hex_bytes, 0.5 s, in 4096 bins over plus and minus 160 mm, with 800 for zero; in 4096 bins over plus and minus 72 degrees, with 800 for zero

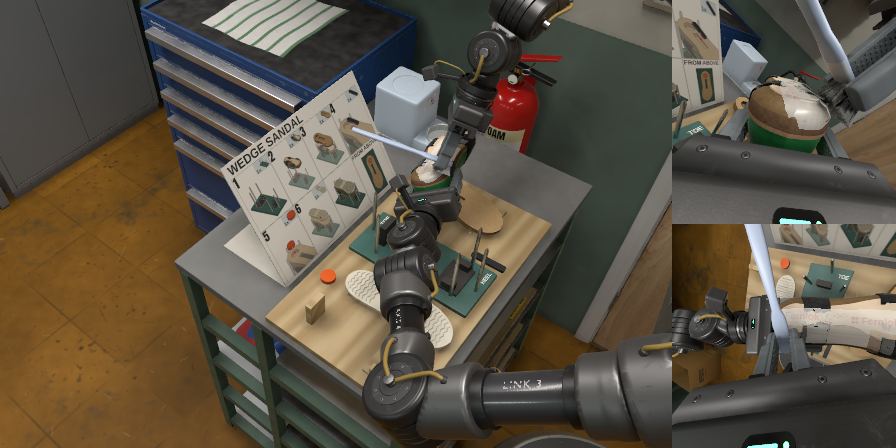R 191 768 849, -33 91 -25, 16 32 94, 17. L 193 846 877, 31 16 94, 88 -43 -22, 73. Base. Camera 1096, 0 74 67, 100 0 0

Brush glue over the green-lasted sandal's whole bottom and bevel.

80180C8047F58067FBFFB8047FE8027FC8047FD689800800800
